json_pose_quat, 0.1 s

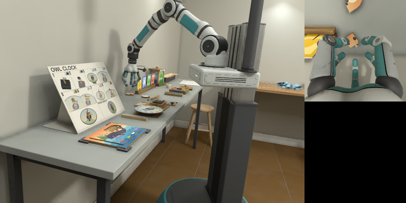R 518 -432 86, 5 -4 -100, 97 25 4, 59, tips 0 -38 146, 36 -11 147, 22 30 147, -22 30 147, -36 -12 146. Base. Camera 438 1345 388, -5 -97 -23, -100 3 6
{"arm": {"position": [0.518, -0.432, 0.086], "rotation": [0.032, 0.611, 0.791, -0.001], "gripper": 0.059, "thumb": [0.000, -0.038, 0.146], "index": [0.036, -0.011, 0.147], "middle": [0.022, 0.030, 0.147], "ring": [-0.022, 0.030, 0.147], "little": [-0.036, -0.012, 0.146]}, "base": [0.000, 0.000, 0.000]}

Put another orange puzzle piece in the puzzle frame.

{"arm": {"position": [0.524, -0.448, 0.056], "rotation": [0.006, 0.611, 0.792, 0.000], "ring": [-0.023, 0.030, 0.147], "little": [-0.036, -0.011, 0.146]}}
